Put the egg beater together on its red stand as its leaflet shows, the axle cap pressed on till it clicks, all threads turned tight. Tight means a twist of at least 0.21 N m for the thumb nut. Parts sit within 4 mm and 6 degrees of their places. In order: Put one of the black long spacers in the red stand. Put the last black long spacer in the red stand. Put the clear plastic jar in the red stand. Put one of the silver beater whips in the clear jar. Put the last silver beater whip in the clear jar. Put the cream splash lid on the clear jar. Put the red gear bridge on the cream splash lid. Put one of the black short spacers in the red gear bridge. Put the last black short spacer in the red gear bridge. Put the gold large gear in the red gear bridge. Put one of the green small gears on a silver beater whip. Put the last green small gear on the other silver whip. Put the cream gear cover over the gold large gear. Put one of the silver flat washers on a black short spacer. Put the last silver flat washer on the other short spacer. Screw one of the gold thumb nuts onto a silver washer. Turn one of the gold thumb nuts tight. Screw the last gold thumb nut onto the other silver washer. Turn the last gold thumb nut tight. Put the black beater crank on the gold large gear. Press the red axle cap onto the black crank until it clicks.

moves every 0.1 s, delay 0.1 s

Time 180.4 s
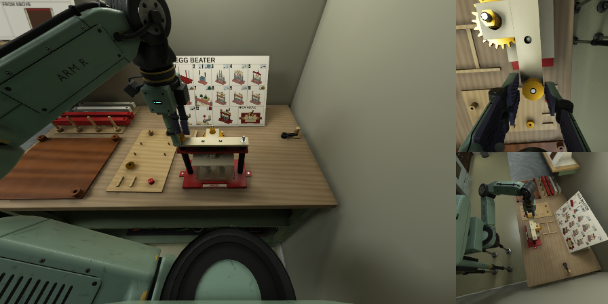C548 R468569328500600500500500400035e420540258 E500548

R500500500500444500500e501499499
R500500500500445500500e500499499
R500500499500444500500e500499499
R500500499500445500500e499503502
R500500500500444500500e499504503
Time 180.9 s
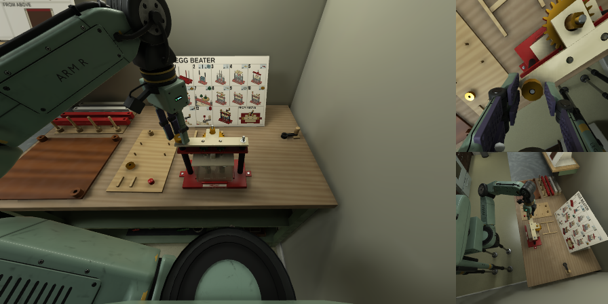C548 R468569328500600500586500449035e420539258 E500548

R500500501500445500500e500501501
R500500500500445500500e500499500
R500500500500445500500e500499499
R500500500500445500500e500499499
R500500500500444500500e501499499
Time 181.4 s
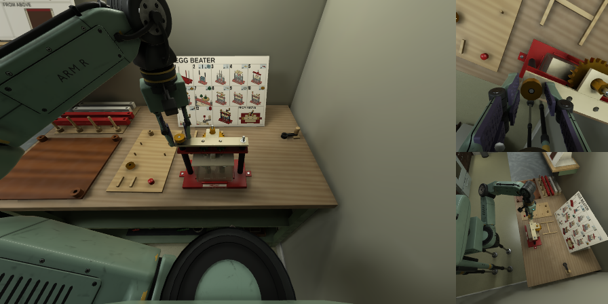C548 R468569328500600500588500547035e420539258 E500548

R500500500500444500500e500499499
R500500500500444500500e499502501
R500500500500446500500e499503502
R500500500500445500500e499503501
R500500500500445500500e500499499
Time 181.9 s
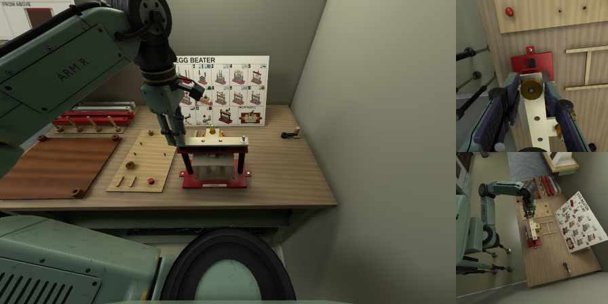C548 R468569328500600500504500600035e420539259 E500548

R500500500500449500500e500498498
R500500500500468500500
R500500500500488500500
hold
hold
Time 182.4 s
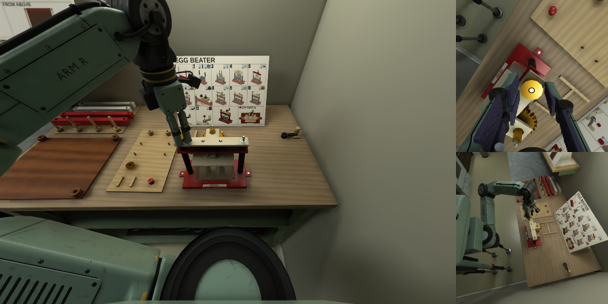C548 R468569328500600500438500579035e420538258 E500548

R500500500500508500480
R500500500500518500500e498505502
R500500500500534500500e498505503
R500500500500548500500e499503501
R500500500500554500500e498506504
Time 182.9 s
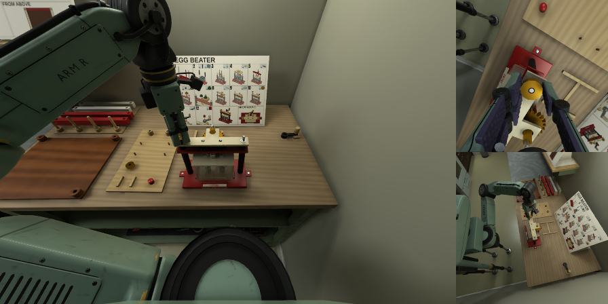C548 R468569328500600500462500592028e420540259 E500548

R500500500500555500500e497507504
R500500500500556500500e499502501
R500500500500556500500e500499499
R500500500500555500500e499502501
R499500500500556500500e500500500
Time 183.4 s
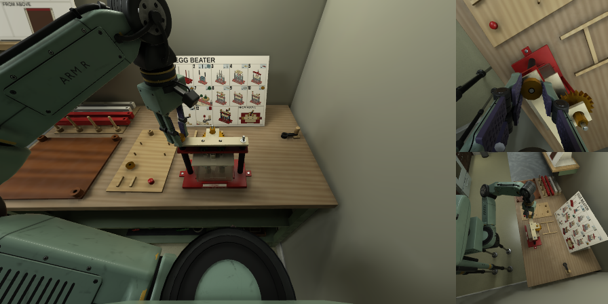C548 R468569328500600500559500581027e419542260 E500548

R499500501500555500500e501498499
R499500501500555500500e501497498
R499500501500555500500e501498499
R500500501500555500500e500501501
R500500501500556500500e499503502
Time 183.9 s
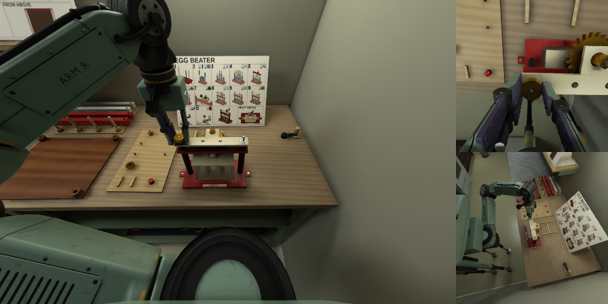C548 R468570328500600500600500491027e419541260 E500548

R500500502500555500500e500500501
R500500502500556500500e500499500
R500500502500556500500e499502501
R500500502501556499500e499503502
R500500502500555499500e500500500
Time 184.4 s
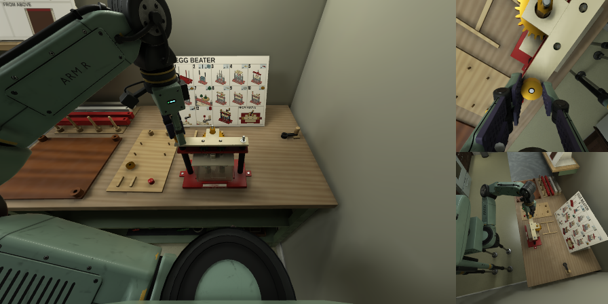C548 R468570328499600500542500409027e419542260 E500548

R501500502500554500500e501496497
R501500502500555500500e501496498
R501500502500556500500e500500501
R501500501500556499500e499503502
R501500501500556499500e500501501
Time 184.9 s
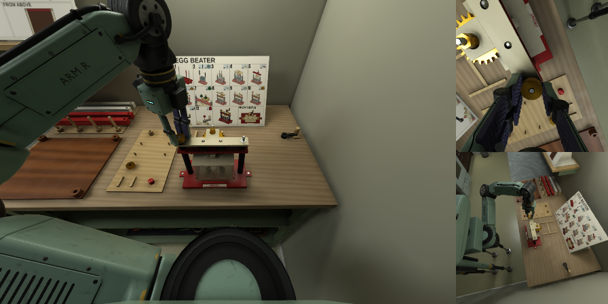C548 R468570328500600500445500417027e419542260 E500548

R501500501500556500500e500499500
R501500501500556500500e500501502
R501500501500556500500e499503503
R501500500500556500500e497513510
R501500500500552500500e495521516
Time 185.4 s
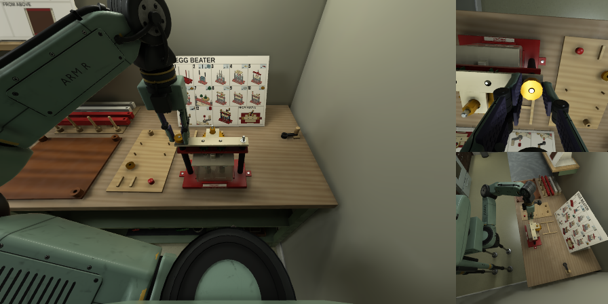C548 R468570328500600500400500505027e419543261 E500548

R501500500500533500500
R501500500500512499500
hold
hold
R501500500500492500510
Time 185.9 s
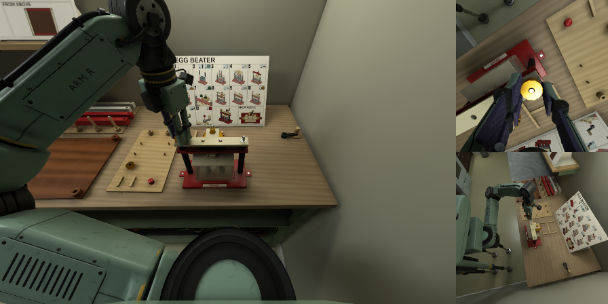C548 R468570328500600500415500552027e417549265 E500548

R501499500500482500508e502490493
R501499500500467499500e504482486
R500500500500454499500e507475481
R499500500500448500500e506481486
R499500500500446500500e503492494
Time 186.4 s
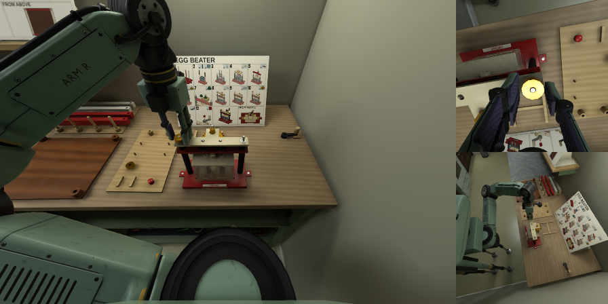C548 R468570328500600500400500510035e419542260 E500548

R500500500500446500500e500500499
R500500500500446500500e500500500
R500500500500446500500e499501500
R500500500500447500500e499501500
R500500500500446500500e500501500
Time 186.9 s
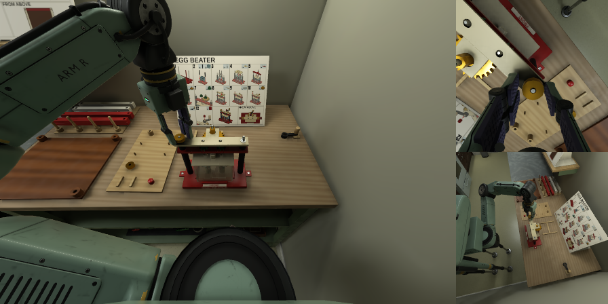C548 R468569328500600500438500421035e420540259 E500548

R500500500500446500500e500500500
R500500500500446500500e500500500
R499500500500447500500e500500500
R499500500500445500500e500501500
R500500500500447500500e500500500
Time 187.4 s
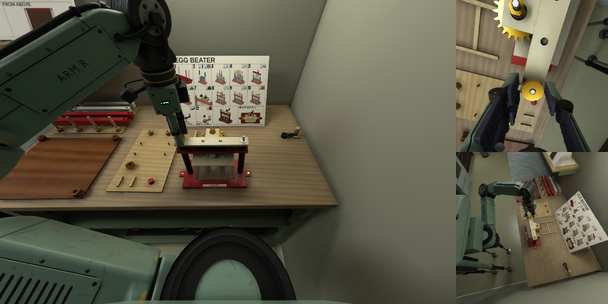C548 R468570328500600500534500406035e420540258 E500548

R500500500500447500500e500500501
R500500500500447500500e500500500
R500500500500447500500e500500500
R500500500500446500500e500500500
R500500500500447500500e500500501
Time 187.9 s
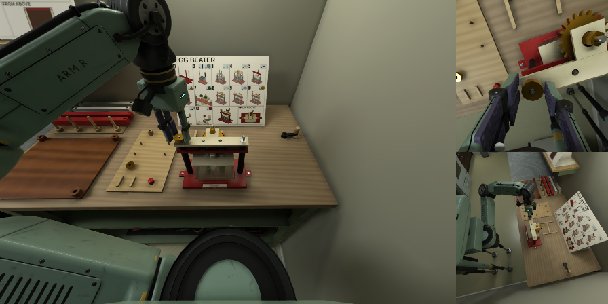C548 R468569328500600500597500477035e420539258 E500548

R500500500500446500500e500500500
R500500500500446500500e500500500
R500500499500446500500e500500500
R500500500500447500500e499501500
R500500500500450500500e499502501
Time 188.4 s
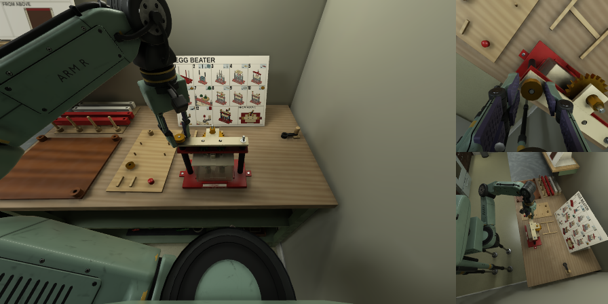C548 R468569328500600500573500569035e420539258 E500548

R500500500500469500500
Re499502501
hold
R501500500500500500500
hold
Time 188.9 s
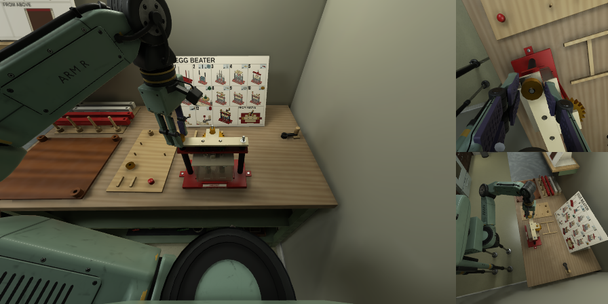C548 R468570328500600500533500595035e419540259 E500548

R500500500
hold
hold
hold
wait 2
R500500500500508500480
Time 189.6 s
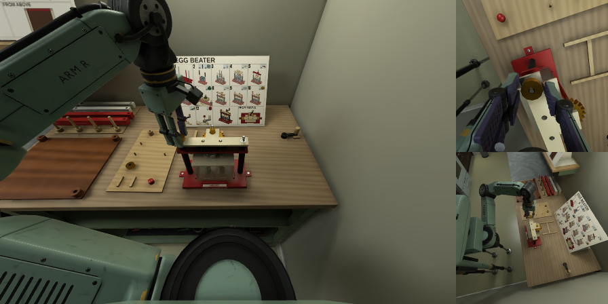C548 R468570328500600500532500595035e419540259 E500548

R500500500500518500500e498506503
R500500500500532499500e499503501
R499500500500545500500e500499498
R499500500500551500500e501497498
R499500500500552500500e499503502
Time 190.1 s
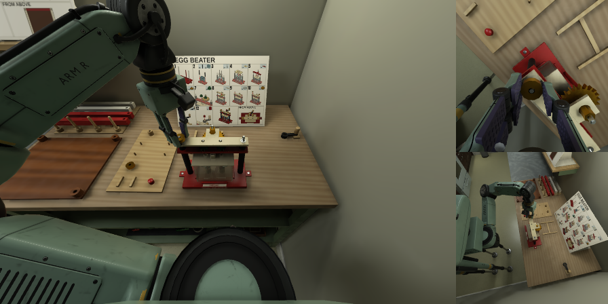C548 R468570328500600500570500571028e419541259 E500548

R499500500500553500500e499503502
R499500500500552500500e500500500
R499500501500552500500e500500500
R499500501500553500500e500500500
R499500501501552500500e500499498
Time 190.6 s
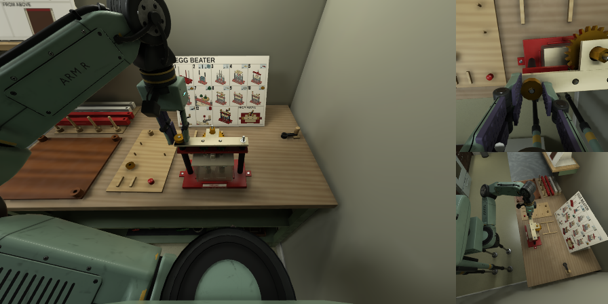C548 R468570328500600499598500482027e419542260 E500548

R499500501501553500500e501498499
R499500501500551500500e500500500
R499500501500552500500e500501500
R499500501501552500500e500499498
R499500501501553500500e501498498
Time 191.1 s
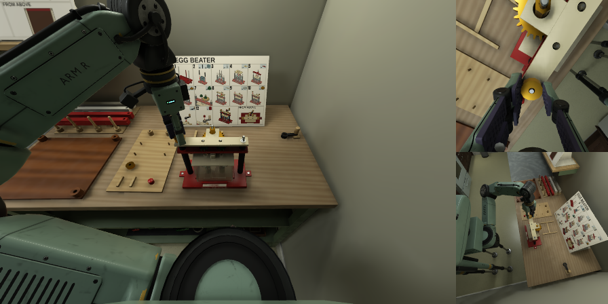C548 R468570328500600500541500409027e419542260 E500548

R500500501500553500500e499503503
R500500501500552500500e499503503
R501500501500552500500e500499500
R501500501500553500500e500500500
R501500500500553500500e500501501
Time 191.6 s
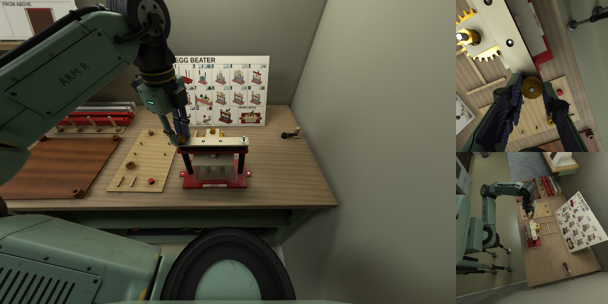C548 R468570328500600500449500414027e419542260 E500548

R501500500500550500500e501497498
R501500499500534500500e501496497
hold
hold
R501500501500501499500
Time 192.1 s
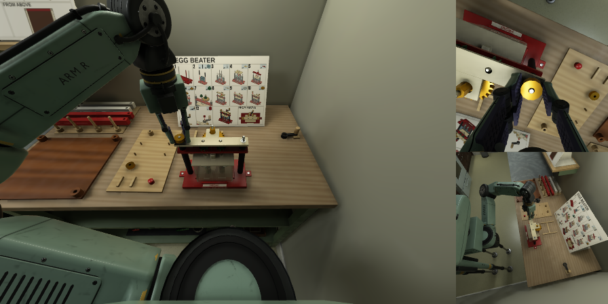C548 R468570328500600500407500464028e419541259 E500548

hold
R501500501500504500500
R501500501500523500500e499503502
R501500501500544500500e498507505
R501500500500554500500e496514510
